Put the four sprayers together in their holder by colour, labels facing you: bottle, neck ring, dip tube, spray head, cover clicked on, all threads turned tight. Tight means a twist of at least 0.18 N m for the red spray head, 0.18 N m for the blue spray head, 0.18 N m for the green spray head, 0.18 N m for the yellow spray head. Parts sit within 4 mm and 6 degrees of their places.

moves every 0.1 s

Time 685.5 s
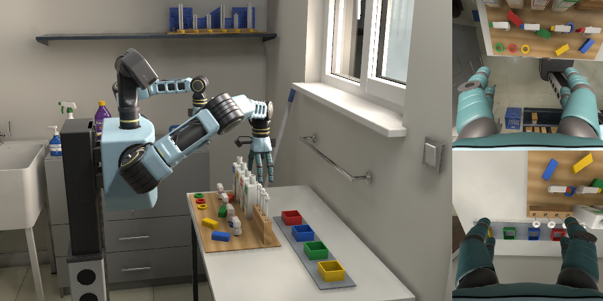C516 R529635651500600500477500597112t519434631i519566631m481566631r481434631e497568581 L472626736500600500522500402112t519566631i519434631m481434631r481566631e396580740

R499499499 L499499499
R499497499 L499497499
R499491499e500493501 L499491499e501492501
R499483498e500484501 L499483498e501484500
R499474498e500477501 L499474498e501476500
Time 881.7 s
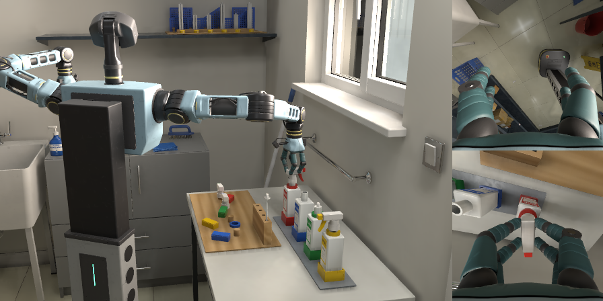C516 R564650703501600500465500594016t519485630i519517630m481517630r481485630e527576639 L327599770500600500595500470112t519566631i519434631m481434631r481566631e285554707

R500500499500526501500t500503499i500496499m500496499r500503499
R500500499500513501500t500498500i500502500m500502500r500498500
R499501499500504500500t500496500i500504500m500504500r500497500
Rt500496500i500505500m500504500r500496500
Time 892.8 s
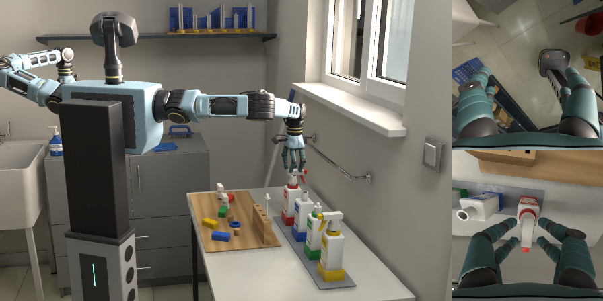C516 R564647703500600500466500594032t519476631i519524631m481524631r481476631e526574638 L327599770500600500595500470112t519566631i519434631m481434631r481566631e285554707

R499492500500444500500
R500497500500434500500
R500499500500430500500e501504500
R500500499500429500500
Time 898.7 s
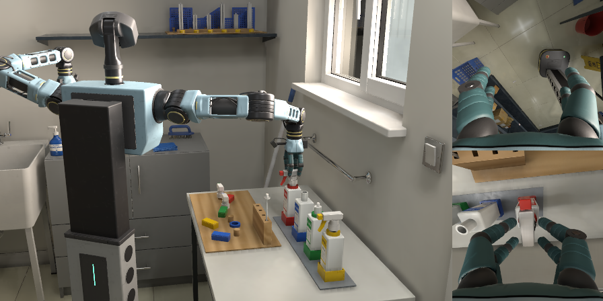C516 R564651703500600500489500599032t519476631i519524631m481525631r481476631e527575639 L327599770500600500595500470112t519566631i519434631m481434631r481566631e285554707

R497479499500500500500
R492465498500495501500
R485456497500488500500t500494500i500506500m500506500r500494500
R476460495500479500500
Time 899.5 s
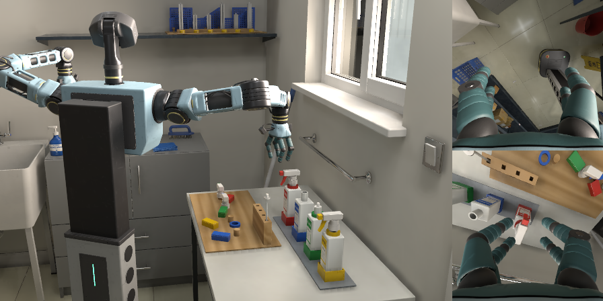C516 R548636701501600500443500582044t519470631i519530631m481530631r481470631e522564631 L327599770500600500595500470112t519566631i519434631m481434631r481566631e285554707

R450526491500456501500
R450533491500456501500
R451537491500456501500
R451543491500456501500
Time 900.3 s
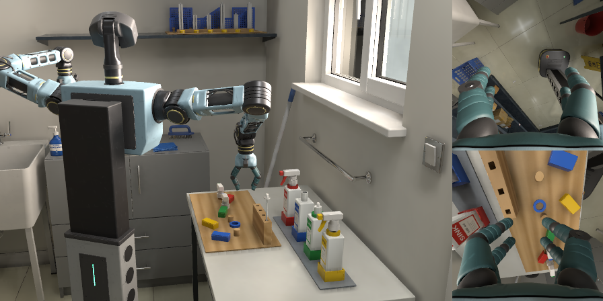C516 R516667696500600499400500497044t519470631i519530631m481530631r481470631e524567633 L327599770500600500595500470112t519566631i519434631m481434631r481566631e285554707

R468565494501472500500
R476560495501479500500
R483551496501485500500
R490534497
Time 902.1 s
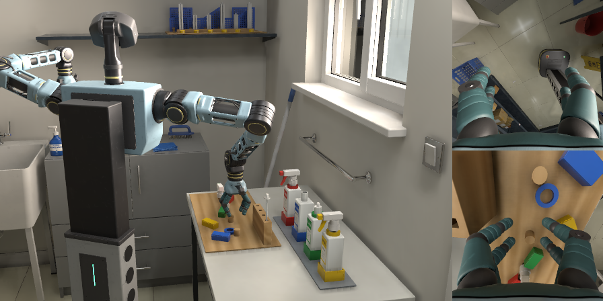C516 R507690694500600500405500469045t519469631i519530631m481530631r481470631e527584641 L327599770500600500595500470112t519566631i519434631m481434631r481566631e285554707

R484500470500486500500i500505500m500505500r500495500
R482500466500484500500
R485500472500487500500
R491499482500491500500
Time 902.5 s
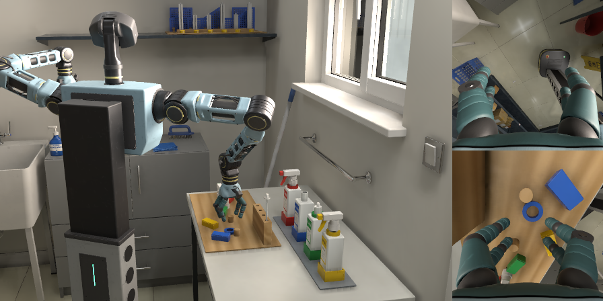C516 R502690685500600500411500454053t519465631i519535631m481535631r481465631e526579638 L327599770500600500595500470112t519566631i519434631m481434631r481566631e285554707

R496500491
hold
hold
hold
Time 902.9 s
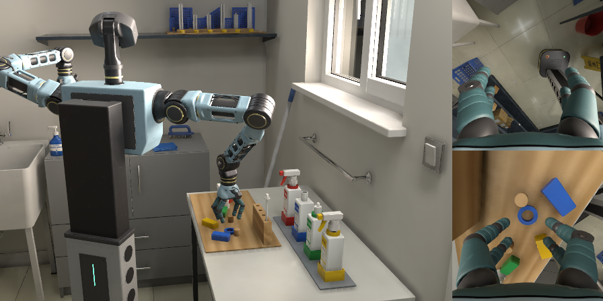C516 R501690683500600500413500451054t519465631i519535631m481535631r481465631e526579638 L327599770500600500595500470112t519566631i519434631m481434631r481566631e285554707

R499508499
R499516499
R499525498
R499528498
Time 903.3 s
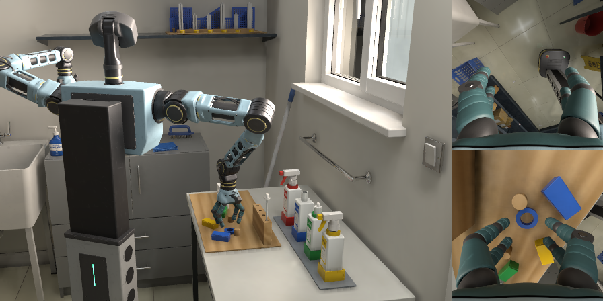C516 R501696682500600500413500451054t519465631i519535631m481535631r481465631e527582639 L327599770500600500595500470112t519566631i519434631m481434631r481566631e285554707

R500525499
R500519499
R500511499
hold
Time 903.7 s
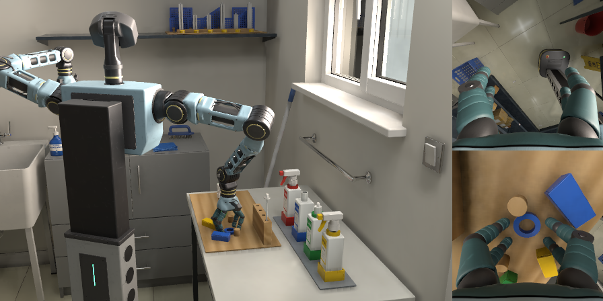C516 R501702682500600500413500451054t519465631i519535631m481535631r481465631e526588640 L327599770500600500595500470112t519566631i519434631m481434631r481566631e285554707

hold
Rt500506500i500494500m500494500r500506500
R500500499t500512500i500488500m500488500r500512500
R500501499t500512500i500488500m500488500r500512500
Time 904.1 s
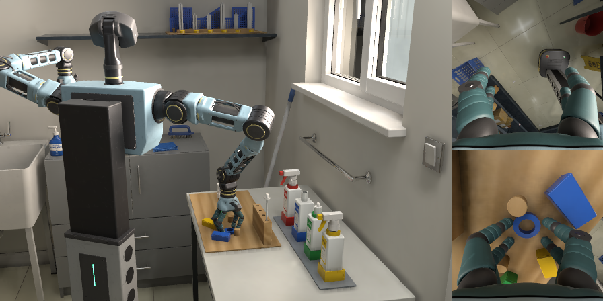C516 R501702682500600500413500451040t519473631i519529631m481529631r481471631e526589641 L327599770500600500595500470112t519566631i519434631m481434631r481566631e285554707

Rt500512500i500488500m500488500r500512500
Ri500491500m500492500r500510500
Rt500505498i500492497m500494498r500508497
Rt500510496i500483494m500488495r500514495
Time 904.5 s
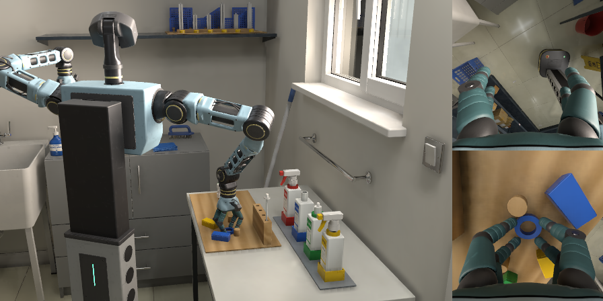C516 R501702682500600500413500451032t519477631i519525631m481519630r481481630e526589641 L327599770500600500595500470112t519566631i519434631m481434631r481566631e285554707

Rt500514494i500477491m500483492r500517492
Rm500486494
Rt500516495i500475491m500489496r500511496
Rr500505498
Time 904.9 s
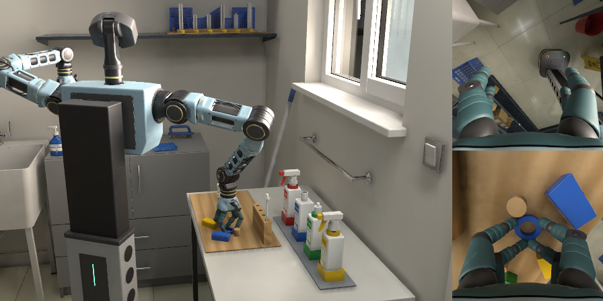C516 R500703682500600500413500451030t519478630i519524631m481507625r481494625e526589641 L327599770500600500595500470112t519566631i519434631m481434631r481566631e285554707

hold
hold
R501489499
R502476499
R508456498t500513497i500478493m500498500r500502500
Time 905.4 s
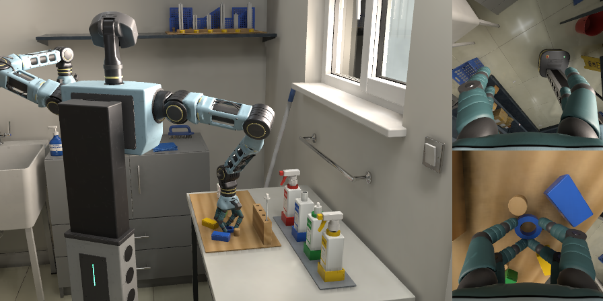C516 R501700682500600500413500451030t519478630i519524631m481506626r481494625e526586640 L327599770500600500595500470112t519566631i519434631m481434631r481566631e285554707

R515441497t500512497i500481494m500500501r500500501e496446484
R526433495t500513496i500478493m500498499r500502499e490433478
R536432493t500515495i500476492m500495498r500505498e482432475
R547438491t500516495i500475491m500494497r500506497
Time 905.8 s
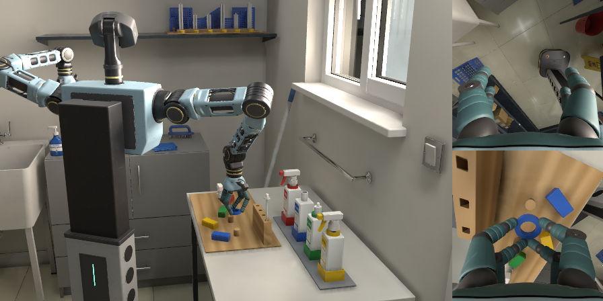C516 R508679681500600500413500451030t519478631i519524631m481507626r481493626e524566634 L327599770500600500595500470112t519566631i519434631m481434631r481566631e285554707

R555444491
R563451490
R568457491
R572463490
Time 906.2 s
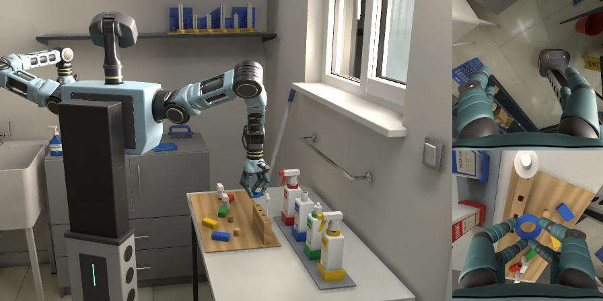C516 R528662677500600499413500451029t519478631i519524631m481506626r481494626e516550627 L327599770500600500595500470112t519566631i519434631m481434631r481566631e285554707

R574468489
R575475488e502511494
R575483488
R566493489
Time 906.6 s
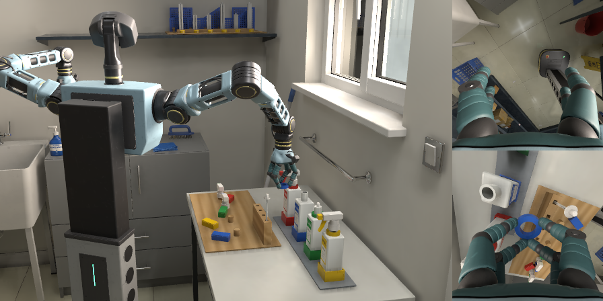C516 R553652674499600500413499451029t519478631i519524631m481506626r481494626e515552625 L327599770500600500595500470112t519566631i519434631m481434631r481566631e285554707

R555501490
R539505493500500499500
R525507495
R513507497
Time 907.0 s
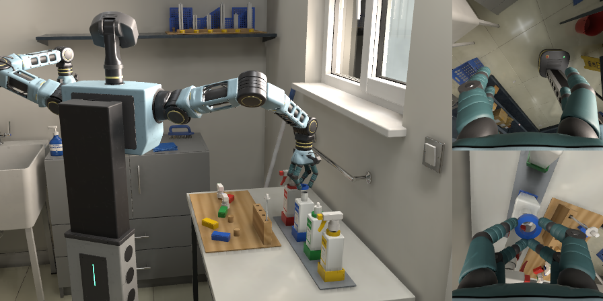C516 R569653671499600500413499451029t519478631i519524631m481506626r481494626e520559628 L327599770500600500595500470112t519566631i519434631m481434631r481566631e285554707

R505507498
R501505498t500511497i500482494m500501500r500499500
R499504499
hold
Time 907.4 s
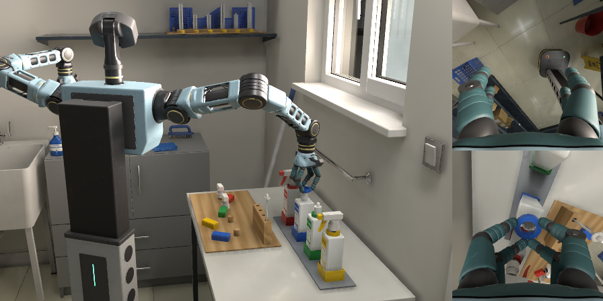C516 R571655671500600500413500451030t519478631i519524631m481507626r481493626e520561629 L327599770500600500595500470112t519566631i519434631m481434631r481566631e285554707

R499502499t500507498i500487497m500506502r500494502
hold
R499500499
Rm500502501r500498501
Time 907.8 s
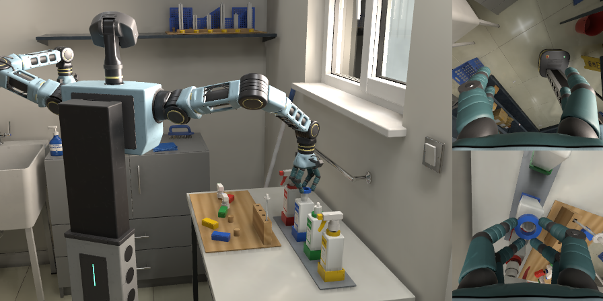C516 R571656671500600500413500451031t519478631i519524631m481512628r481487628e521561629 L327599770500600500595500470112t519566631i519434631m481434631r481566631e285554707

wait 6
R498499499
R498500499
hold
R499501499
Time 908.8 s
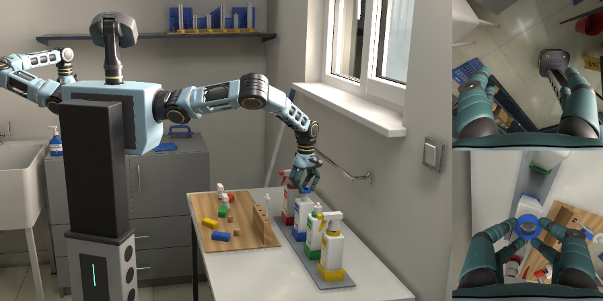C516 R570656671500600500413500451031t519478631i519524631m481513628r481487628e520561629 L327599770500600500595500470112t519566631i519434631m481434631r481566631e285554707

R499502499
R499504499
R499505499
R499506500
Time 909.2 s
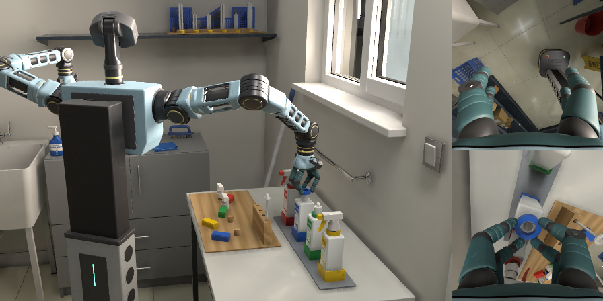C516 R570658671500600500413500451031t519478631i519524631m481513628r481487628e521561629 L327599770500600500595500470112t519566631i519434631m481434631r481566631e285554707

R499506500
R499506500
R499506499
R499506499
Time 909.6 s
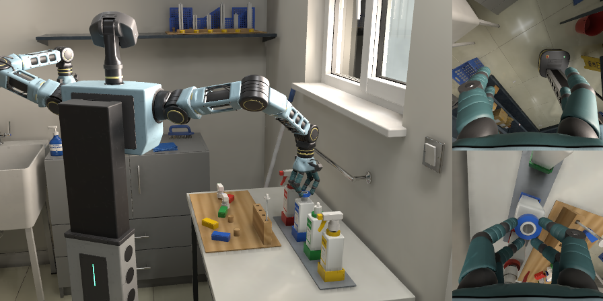C516 R570660671500600500413500451031t519478631i519524631m481513628r481487628e521562630 L327599770500600500595500470112t519566631i519434631m481434631r481566631e285554707

R499506499
R499506499
R499507499
R500507499
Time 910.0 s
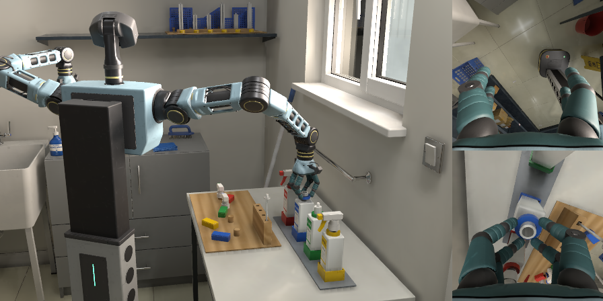C516 R570662671500600500413500451031t519478631i519524631m481513628r481487628e522563630 L327599770500600500595500470112t519566631i519434631m481434631r481566631e285554707

R500506499
R500506499
R499504499t500504499i501493498
R499503499t500501500i500501500
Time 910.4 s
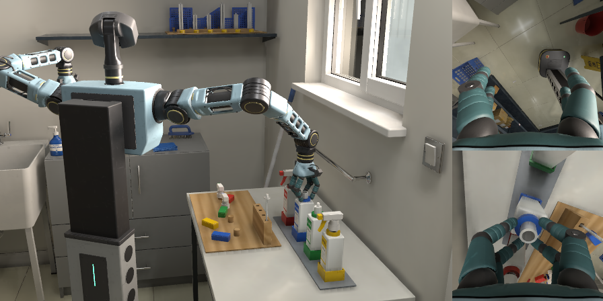C516 R570664671500600500413500451031t519477631i519525631m481513628r481487628e522564631 L327599770500600500595500470112t519566631i519434631m481434631r481566631e285554707

Rt500498500i500502500m500502500r500498500
Rt500496500i500504500m500505500r500495500
Rt500493500i500505500m500511501r500489501
Rm500512502r500488502
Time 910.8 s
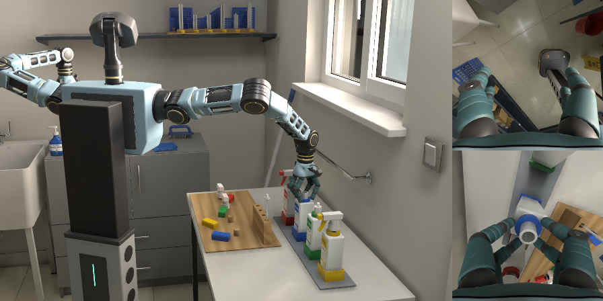C516 R570665671500600500413500451041t519472631i519529631m481519629r481481629e522565631 L327599770500600500595500470112t519566631i519434631m481434631r481566631e285554707

Rt500498500i500501500m500510502r500490502
Ri500499500m500507502r500493502
hold
Rm500503501
hold
Rr500499500
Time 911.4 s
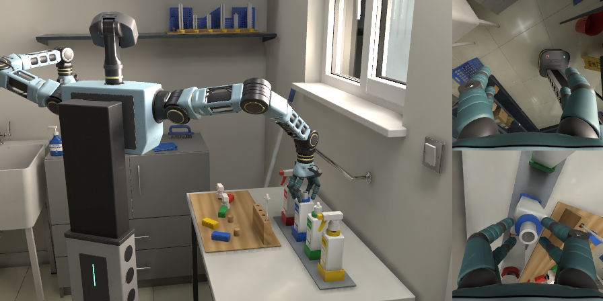C516 R570665671500600500413500451042t519471631i519529632m481528631r481472631e522565631 L327599770500600500595500470112t519566631i519434631m481434631r481566631e285554707

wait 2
R499487499
R497474499
R492457498
R483448496t500505500i500494500m500495500r500505500e481470480
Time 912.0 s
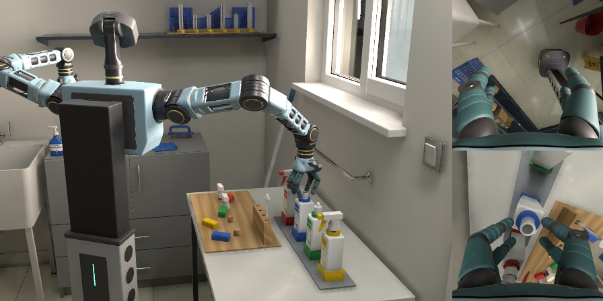C516 R570658671500600500413500451042t519471631i519529632m481528631r481472631e521561629 L327599770500600500595500470112t519566631i519434631m481434631r481566631e285554707

R470452493
R456464489t500505500i500494500m500495500r500505500
R442485486t500505500i500494500m500495500r500505500
R433501484t500505500i500495500m500495500r500505500
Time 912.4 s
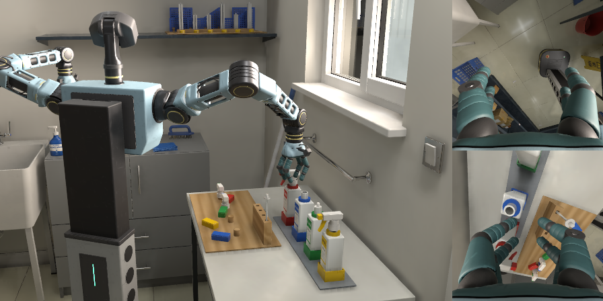C516 R557645668501600500413501451030t519477631i519523631m481523631r481477631e512549622 L327599770500600500595500470112t519566631i519434631m481434631r481566631e285554707

R434510485t500504499i500493498m500493498r500506498
R442512487t500502500i500498500m500498500r500502500
R457510490t500505499i500491498m500492498r500508498
R471508493t500499500i500501500m500501500r500499500
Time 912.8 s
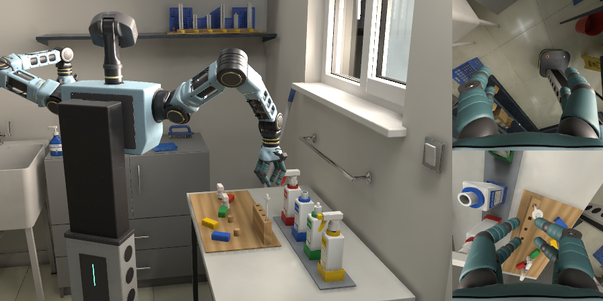C516 R537648664501600500413501451020t519482631i519517631m481518631r481482630e504541619 L327599770500600500595500470112t519566631i519434631m481434631r481566631e285554707

R485507496t500499501m500501501r500499501
R493507498t500498501i500504501m500503501
R498506499
R500505499
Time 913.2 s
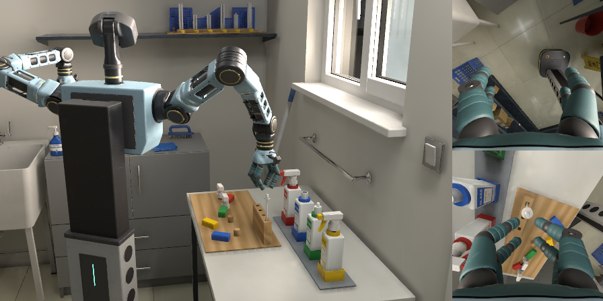C516 R533650663500600500413500451022t519481631i519519631m481518631r481481631e504540619 L327599770500600500595500470112t519566631i519434631m481434631r481566631e285554707

hold
R500502499
hold
hold
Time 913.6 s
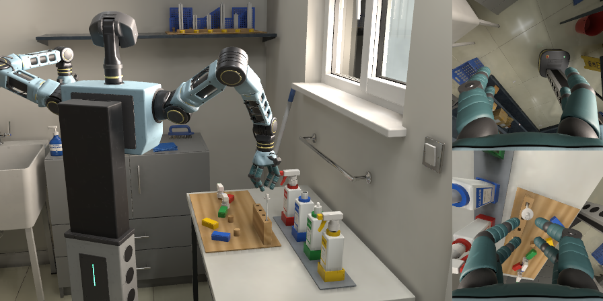C516 R533651663500600500413500451022t519481631i519519631m481519631r481481631e504540620 L327599770500600500595500470112t519566631i519434631m481434631r481566631e285554707

hold
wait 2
R499506500
R499512500
R499517499e509509503
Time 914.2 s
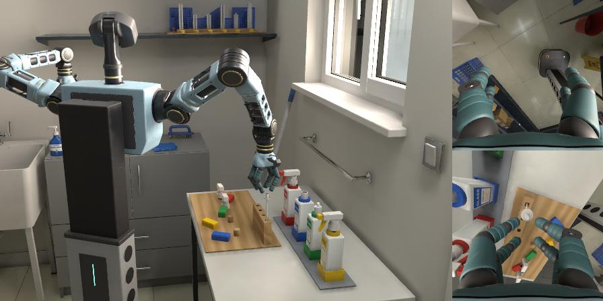C516 R533654663500600500413500451022t519481631i519519631m481519631r481481631e505541620 L327599770500600500595500470112t519566631i519434631m481434631r481566631e285554707

R500517499
R500512499
R500506499500499499500
hold
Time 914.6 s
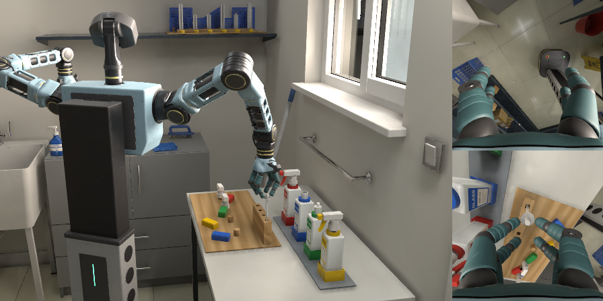C516 R533658663500600500413500450022t519481631i519519631m481519631r481481631e508544621 L327599770500600500595500470112t519566631i519434631m481434631r481566631e285554707

Rt500506500i500495500m500495500r500505500
hold
Rt500506500i500494500m500495500r500505500
Rt500506500i500494500m500495500r500506500
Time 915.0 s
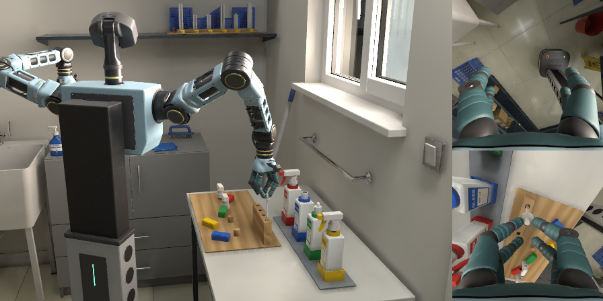C516 R533658663501600500413500450011t519487631i519514631m481514631r481485631e508544621 L327599770500600500595500470112t519566631i519434631m481434631r481566631e285554707

Rt500506500i500494500m500495500r500505500
Rt500506500i500494500m500495500r500505500
Rt500500499i500499499m500495500r500506500
Rm500495500r500506500
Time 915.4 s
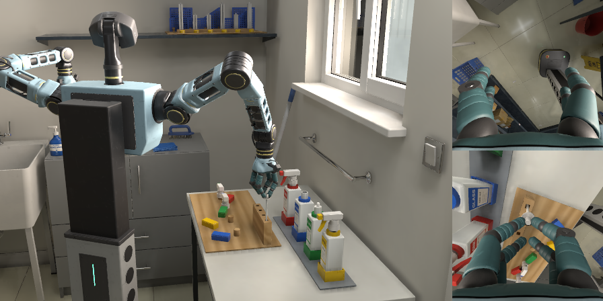C516 R533658663501600500413500450007t519489632i519513632m481508631r481491631e508544621 L327599770500600500595500470112t519566631i519434631m481434631r481566631e285554707

R500501500m500495500r500505500
Rt500508498i500489497m500494497r500507497
Rt500514495i500481493m500486492r500514492
Rt500518492i500475488m500480487r500520487
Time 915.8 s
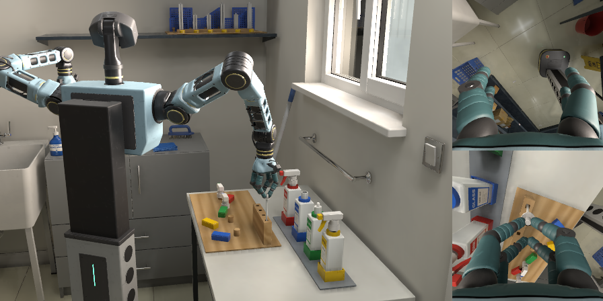C516 R533658663501600500413500450005t519490631i519512632m481506630r481495631e508544622 L327599770500600500595500470112t519566631i519434631m481434631r481566631e285554707

hold
Ri500475487m500481489
R500500499
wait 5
R500501499
hold
hold
R500491499
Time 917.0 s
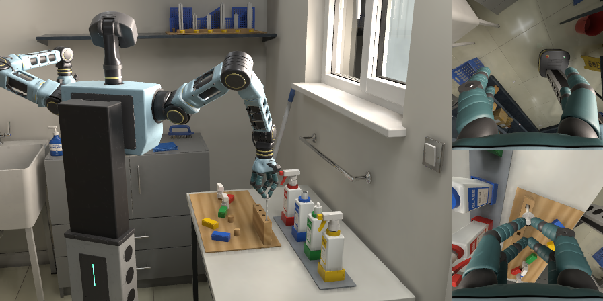C516 R533658663501600500413500450005t519491631i519512632m481505630r481495630e508544622 L327599770500600500595500470112t519566631i519434631m481434631r481566631e285554707

R500480500
R500461500
R499446500
R500435499e461484477
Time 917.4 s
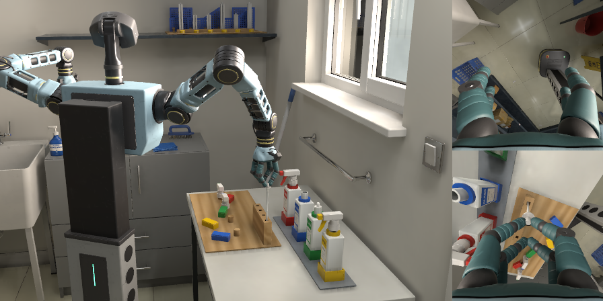C516 R534645663501600500413501450005t519491631i519512632m481505630r481495630e501539618 L327599770500600500595500470112t519566631i519434631m481434631r481566631e285554707

R502430500e464497470
R511431503e477515468
R523434506e496528473
R537442510e517535486
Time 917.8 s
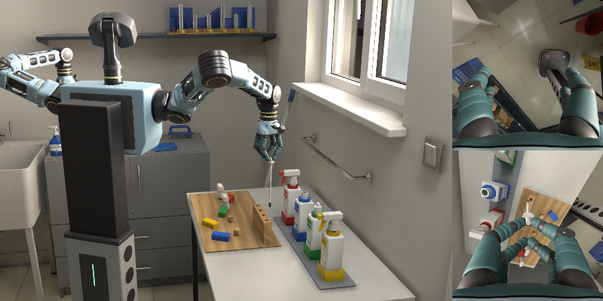C516 R538621664501600500413501450005t519491631i519512632m481505630r481495630e492541609 L326599770500600500595500470112t519566631i519434631m481434631r481566631e285554707

R549451513e531528504
R559464517500500501500e540520520
R563477519e543515531
R558490519
